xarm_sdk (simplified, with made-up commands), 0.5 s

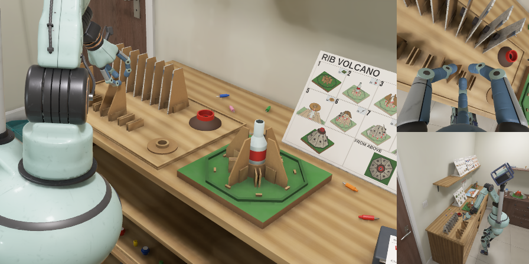R 376 361 951, 54 1 -84, 3 -100 0, 26, tips 0 -21 146, 18 10 147, -18 10 146. Base. Camera -453 -856 1567, 61 63 -49, 73 -69 3
arm.set_servo_cartesian([376.3, 360.5, 950.8, 180.0, -32.7, 1.5])
arm.set_gripper_position(157)
arm.move_thumb(0.0, -21.5, 146.4)
arm.move_index(18.0, 10.4, 146.7)
arm.move_middle(-18.2, 10.4, 146.2)
base.move(0.0, 0.0, 0.0)

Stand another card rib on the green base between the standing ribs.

arm.set_servo_cartesian([375.6, 359.1, 936.5, 180.3, -32.7, 1.2])
arm.set_gripper_position(97)
arm.move_thumb(0.0, -16.5, 146.4)
arm.move_index(13.0, 7.4, 146.7)
arm.move_middle(-14.2, 8.4, 146.2)
base.move(0.1, -0.1, 0.0)
